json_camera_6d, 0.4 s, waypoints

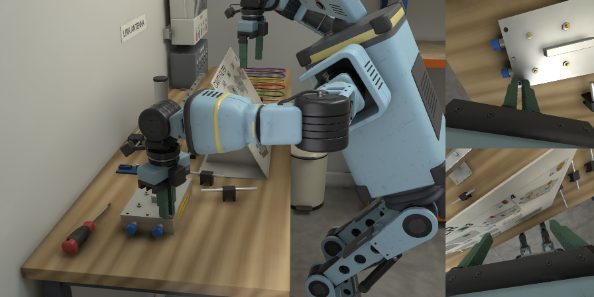R 88 -271 1415, 1 91 41, 43 -37 82, 110. L -120 134 999, 0 91 41, 58 -34 74, 9. Base. Camera 1468, -1 -91 -41
{"right": {"position": [0.088, -0.271, 1.415], "rotation": [-0.902, -0.172, 0.396, 0.432, -0.373, 0.822], "gripper": 0.110}, "left": {"position": [-0.120, 0.134, 0.999], "rotation": [-0.815, -0.236, 0.530, 0.580, -0.338, 0.741], "gripper": 0.009}, "base": [0.000, 0.000, 0.000]}

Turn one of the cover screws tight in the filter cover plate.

{"right": {"position": [0.087, -0.271, 1.415], "rotation": [-0.902, -0.172, 0.396, 0.432, -0.373, 0.822], "gripper": 0.110}, "left": {"position": [-0.120, 0.134, 0.999], "rotation": [-0.511, -0.352, 0.784, 0.860, -0.216, 0.463], "gripper": 0.000}, "base": [0.000, 0.000, 0.000]}
